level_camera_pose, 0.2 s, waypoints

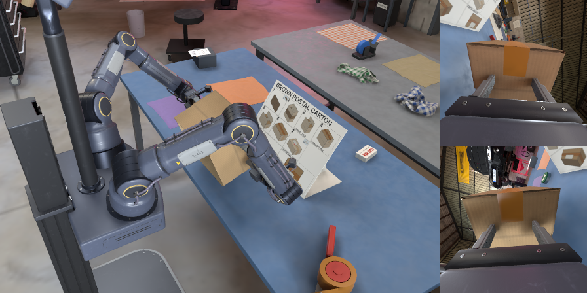R 99 887 1106, -54 2 84, 30 94 17, 80. L -49 887 1357, 47 1 -88, -29 -94 -17, 80. Base. Camera 1083, 0 61 79, 100 -1 0
R525722526446502584530594517080 L488722589547501412471406483080 B500500500

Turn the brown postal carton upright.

R522722530447501585517598510080 L487722590548500412483402490080
